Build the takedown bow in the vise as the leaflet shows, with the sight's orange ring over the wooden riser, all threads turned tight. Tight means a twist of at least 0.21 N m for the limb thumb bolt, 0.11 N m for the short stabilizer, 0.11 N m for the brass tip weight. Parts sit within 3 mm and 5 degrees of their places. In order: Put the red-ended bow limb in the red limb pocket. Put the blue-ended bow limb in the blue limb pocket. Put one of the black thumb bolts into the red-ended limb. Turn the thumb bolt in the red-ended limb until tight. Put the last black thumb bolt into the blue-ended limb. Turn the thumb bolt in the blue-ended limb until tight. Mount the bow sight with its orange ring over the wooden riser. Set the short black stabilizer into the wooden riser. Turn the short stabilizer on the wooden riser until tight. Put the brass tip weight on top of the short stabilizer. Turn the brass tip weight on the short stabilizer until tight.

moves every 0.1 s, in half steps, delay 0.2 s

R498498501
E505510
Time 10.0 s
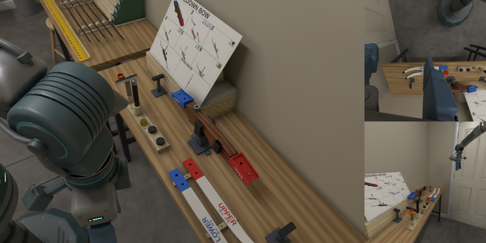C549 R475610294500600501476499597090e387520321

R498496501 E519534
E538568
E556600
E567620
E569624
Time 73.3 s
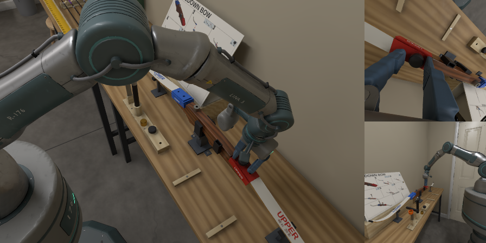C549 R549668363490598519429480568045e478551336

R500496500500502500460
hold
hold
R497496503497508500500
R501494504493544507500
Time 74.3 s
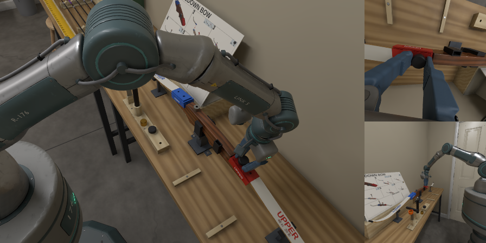C549 R551668363489598519462478590030e479554336

R510496497486612520500
R509496495487612519500
R507498492486612520500
R505498490486612520500
R503496490487612521500
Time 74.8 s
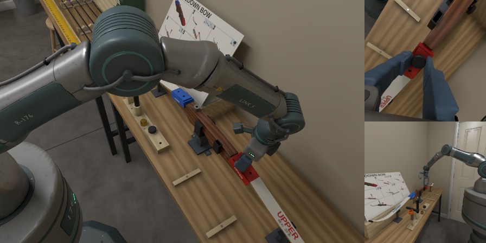C549 R555669362489598519568493573030e481556336

R500496489488612521500
R497498485487614522500
R494498486486614522500
R489498486486614523500
R486498488488614523500
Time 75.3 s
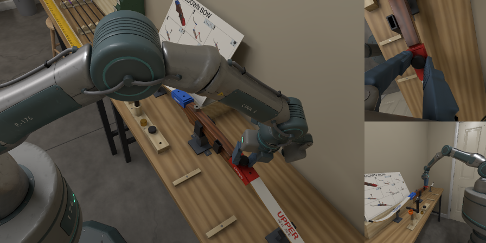C549 R557670359490598519598513483031e481557334

R484496491489616522500
R484496496489608520500
R488496497493570515500
R493496502497528507500
hold
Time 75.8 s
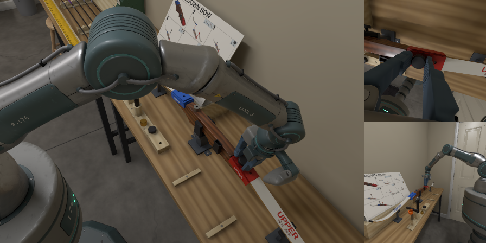C549 R554670356490598518535521409031e480555333

hold
R499496502502504501515
hold
hold
R497498503500500500500
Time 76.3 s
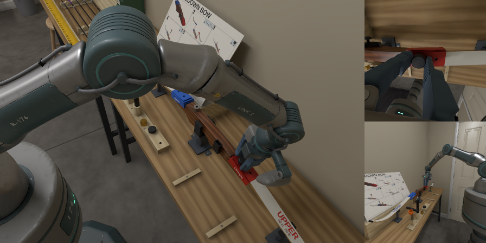C549 R553670356489598518523520405030e480555333

R498498501
R498498500
R499498498
hold
R497498497
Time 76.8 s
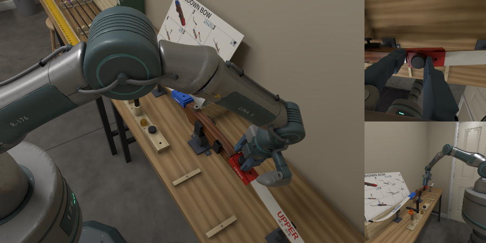C549 R554670356489598519522521405045e480555333

hold
hold
R499478498
R499460496
R489450501
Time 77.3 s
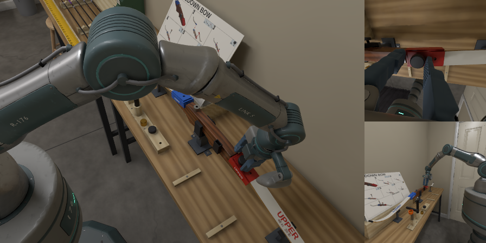C549 R554670355489598519522521405045e480555332

R472454513500494498500
R448464534501474494500
R429476549503450490500
R425488555504426487500
R431496550506410483500
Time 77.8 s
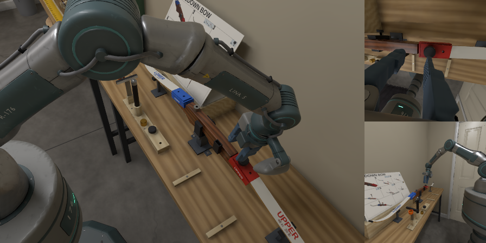C549 R547659359490598518535521408045e474546333

R437500545505404482500
R440502543505404483500
R442502543504402485500
R443504542504402485500
R441506542504402486500
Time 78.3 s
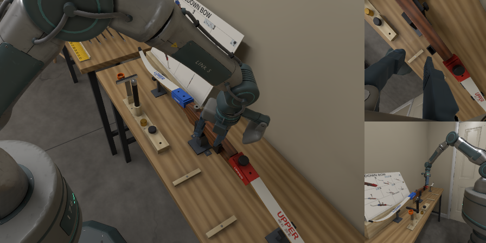C549 R530659372492599514593512465045e464536341

R442508542505402485500
R442510541503400486500
R443510540503400488500
R442512540501402489500
R444514541501402488500
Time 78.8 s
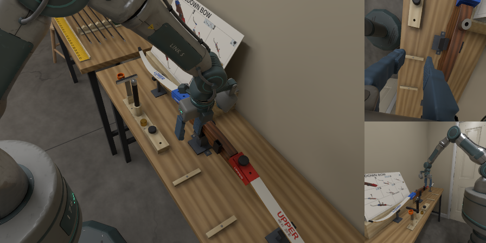C549 R515662383495599511585499552045e456531348

R442514540502400490500
R444516538502400492500
R445518539501402491500
R445520539500402492500
R445520539500400494500
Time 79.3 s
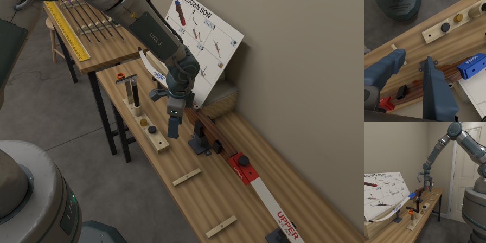C549 R500667394497600507511493599045e450529356

R447522538499400494500
R448526538498402493500
R445530537499402495500
R445538540498404496500
R443546538497410497500
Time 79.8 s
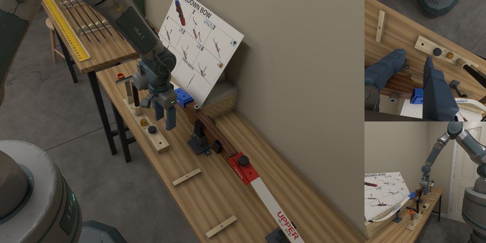C549 R486673405499600503429497570045e445531365

R449558535496432497500
R458566530499458498500
R474560519500480500500
R489542504
R498520498
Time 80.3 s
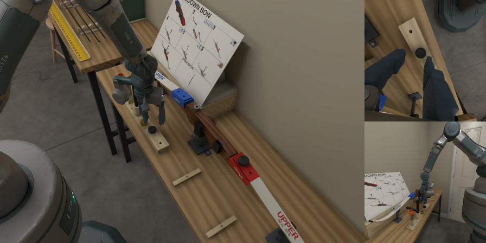C549 R474688414501600500401501516045e443539378

hold
hold
R498496498
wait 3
R499498496
hold
hold
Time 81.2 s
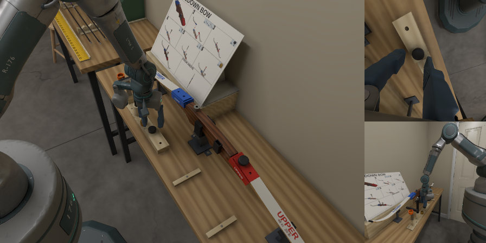C549 R473693415500600500401500515045e445543382

R500496498
hold
R499502496
R501514490
R501524490
R501528492
R501524496
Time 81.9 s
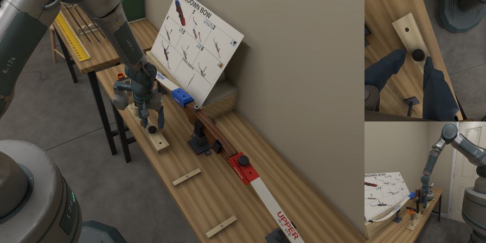C549 R473694414500600500401500515045e446544382

R504518497
R504510497
hold
hold
R500498498500500500460
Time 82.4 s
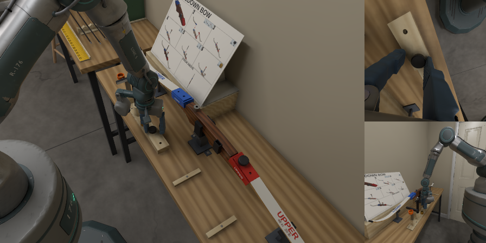C549 R474700413500600500401500515045e449548384

R500498498500500500460
R500498498502500500460
R500496498502500500469
R500496498500500500500
hold
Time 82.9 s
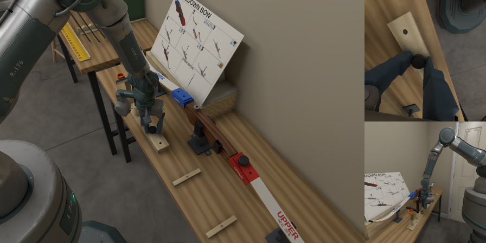C549 R475701413500600501401500515030e449548384

hold
hold
R498476498
R500452498
R504430499500494498500
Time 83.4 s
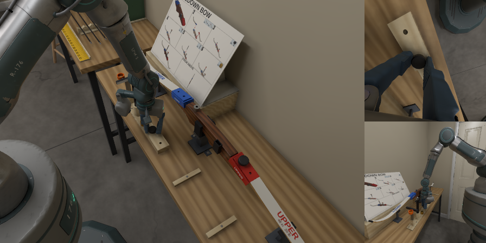C549 R475700413500600501401500515030e449548384

R513422504500484498500
R521426509496454499500
R529434513492426499500
R534440519490408498500
R535444518490400498500
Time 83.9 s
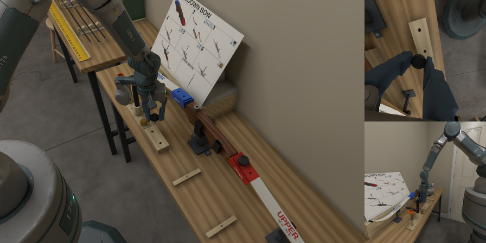C549 R478683415501600499400501492030e444538377

R536446517489398500500
R538448518487398502500
R539450519487398502500
R540452519487396503500
R541452519487398505500
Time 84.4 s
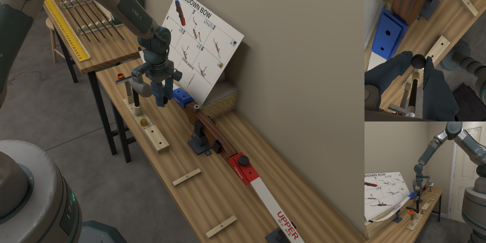C549 R488669420505600492446496416030e441535376

R543454521485398506500
R546456520485398509500
R548458521483402508500
R550466521485422508500
R548478520490446506500
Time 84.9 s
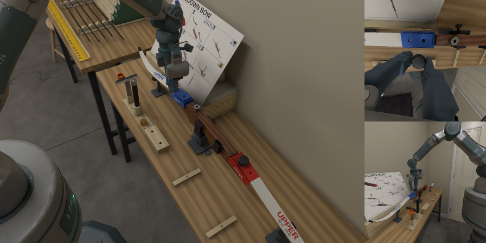C549 R500658426509599486535483408030e442537377

R538498511496470502500
R521516499
R507516495
hold
hold
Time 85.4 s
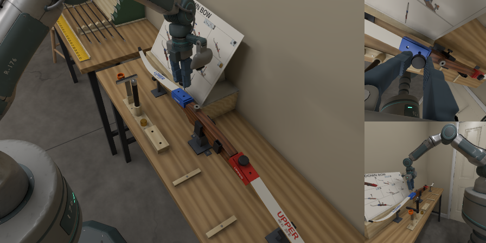C549 R509656430511598483565480427030e447543380

hold
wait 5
R498510499
R500522497
R501526496
R500520494
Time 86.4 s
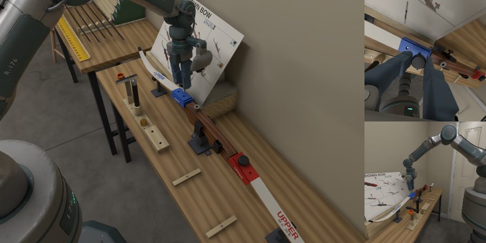C549 R509658430511598483565480426030e447544380

R500516494500500500500
R500512494
hold
R498500496
hold
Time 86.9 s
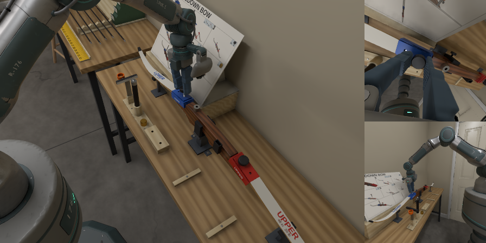C549 R510664429511598483565480427030e449547382

hold
R500510497
R500522494501508498500
R495518490505548491500
R488508490511592483500
R483500493513614480500
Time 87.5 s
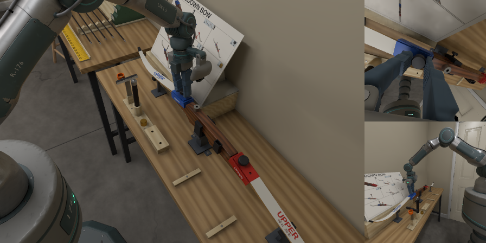C549 R510667428511598482560479423030e450548382

R482500497515618480500
R482500501514620480500
R482502503515620479500
R483502507515620479500
R485502510515620481500
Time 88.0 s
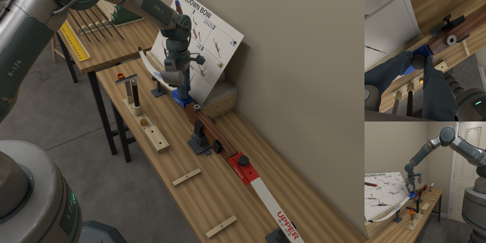C549 R506668427511598482460488409030e448547382

R489502512517618480500
R492502514515618479500
R496502516516620478500
R499500516516620478500
R503500514517618479500
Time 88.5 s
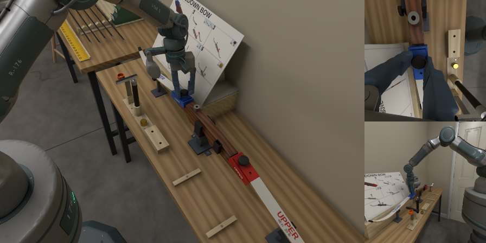C549 R504669430510598482402507482030e448547384

R506500513517618478500
R508498511515620478500
R511498509514620477500
R514498505515620476500
R514496502514618478500
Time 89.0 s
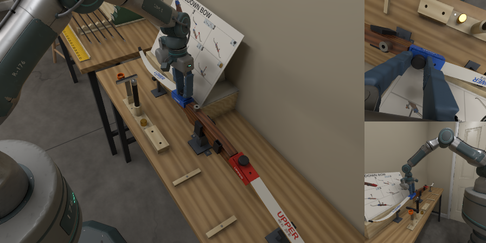C549 R506669434510598483442520579030e448550386

R513496498515618476500
R514496496514620478500
R512496491515620478500
R510494488515620477500
R507494486513620479500
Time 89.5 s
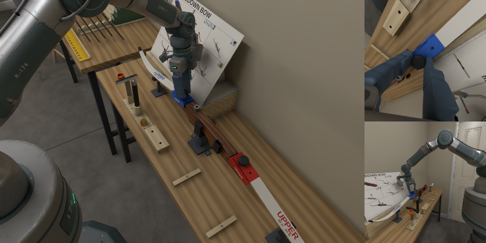C549 R510669434510598483556508582030e450552386

R504494485513620477500
R501496483513620477500
R497496483512612480500
R496496490508572486500
hold
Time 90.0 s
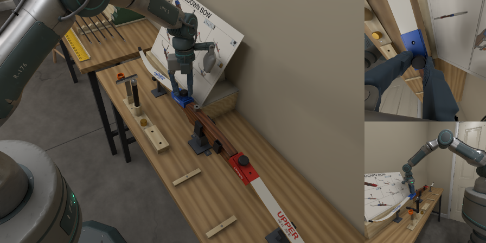C549 R512668430511598483598487489030e451551384

R497498499
R497498499500500500500
R497498499500500500515
hold
hold
hold
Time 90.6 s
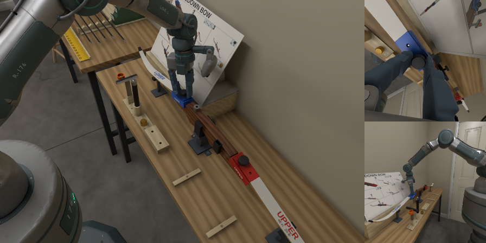C549 R511668430511598483593484467031e451550383

R497498499499492503500
R502496506495450508500
R505492513491406518500
R502494516488384521500
R496498514486380522500
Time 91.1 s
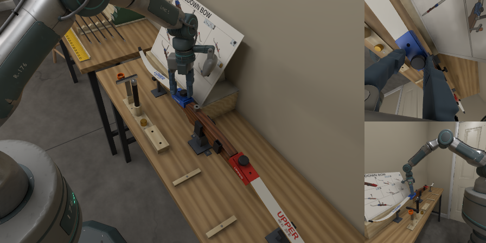C549 R512668430511598483597486480045e451551384

R491500514487380522500
R487500514488380521500
R483502509488382521500
R478500505486382521500
R478500500486380522500
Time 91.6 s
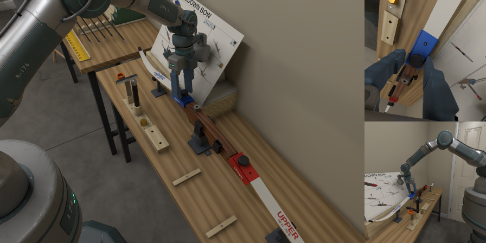C549 R511668435511598483572504570045e450553386

R477498497487380522500
R480498492488380522500
R480498489487380522500
R483496483485382522500
R486496482486382522500
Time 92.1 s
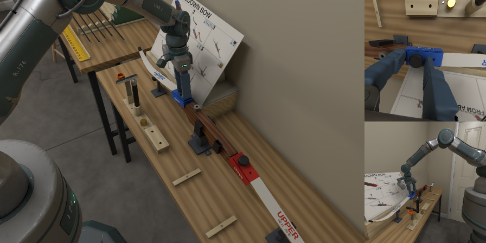C549 R506669436511598483459520589045e448551386

R490494479487380522500
R494494476487380523500
R498492476487380522500
R503494478487380520500
R508492481486380520500
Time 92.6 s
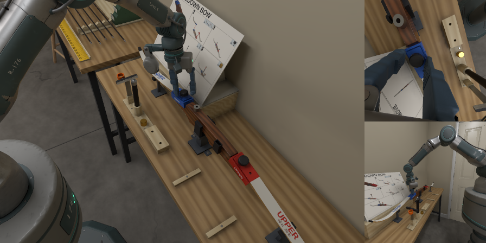C549 R503669431511598483401511502045e447547384

R512492483486382522500
R514492485486382522500
R518494487486380520500
R519494493488380520500
R518496497487380520500
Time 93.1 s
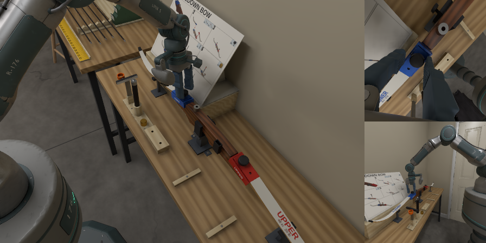C549 R505667427510598483452490413045e448545382

R518496503487380520500
R517496507488388520500
R506498507493430512500
R497500505497472505460
R493498502500496500460
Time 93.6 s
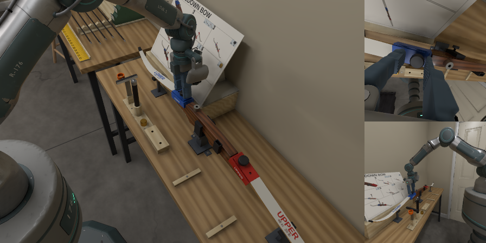C549 R510667427511598483548480414045e450547382

R497496500501500499460
R499496499501502499460
hold
R499496499
R497496497501508499500
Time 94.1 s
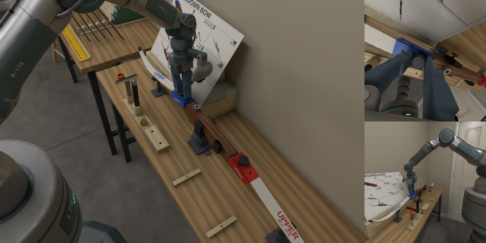C549 R510667428511598483565480427030e450548382

R491496495507548493500
R485496493511592483500
R483498493513616480500
R482498497515620480500
R482498501516620480500
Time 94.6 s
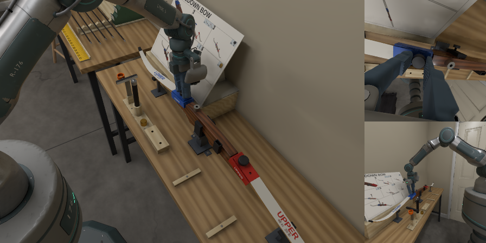C549 R509667427511598483536480409030e449547382

R482500503515620479500
R483500507515620479500
R487500509516620480500
R489500512516618478500
R492500514515618479500
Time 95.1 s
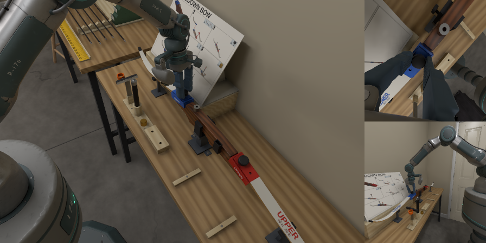C549 R505668428511598482433494426030e448546383

R496500516516620478500
R500500514516620476500
R503498514517620477500
R506498513514620477500
R509498511514620476500
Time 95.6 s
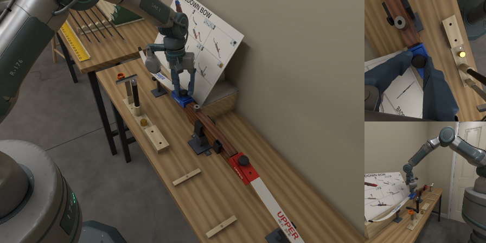C549 R504669432510598482405515526030e447548385

R511496509514620477500
R512496504515620476500
R513496501514620478500
R513494496512620478500
R512494494513620478500
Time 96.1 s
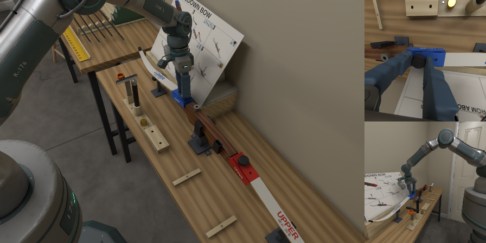C549 R507669435510598483483518597030e449551386

R512494491513620478500
R510494488513620477500
R507494486513620478500
R504494485514620478500
R499494482512620477500
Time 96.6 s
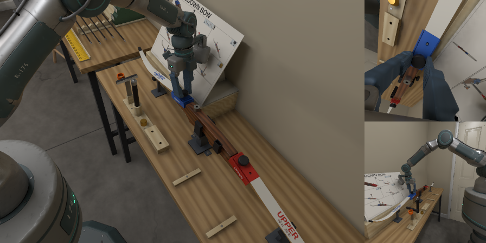C549 R511668433511598483580501560030e451551385

R497494483512614480500
R496496488508574488500
R497496495
R497496499500504500500
hold
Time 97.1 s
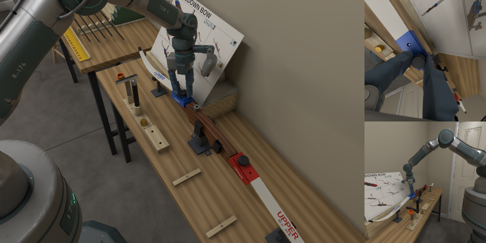C549 R511668430511598483593484468030e451549383

R497496499500500500515
hold
hold
hold
R497498499499492503500
R502498506495450510500
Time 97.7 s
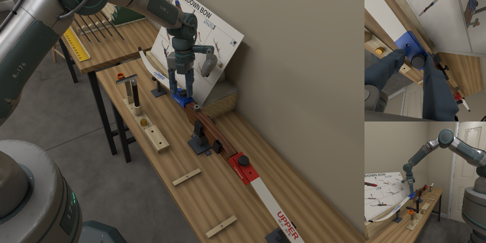C549 R512668430511598483593483466045e451549383

R507498512489406517500
R504500516487384522500
R496502516487380522500
R489500514487380522500
R483500512488380521500
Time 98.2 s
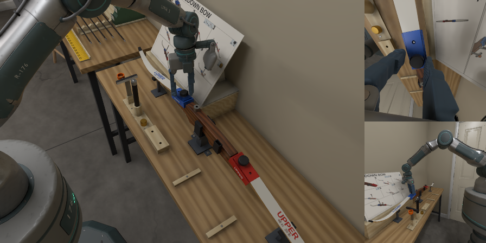C549 R512668432511598483598493521045e451552385

R483500509488380521500
R481502505486380521500
R478502500486380522500
R477500497487380522500
R478496492488380522500
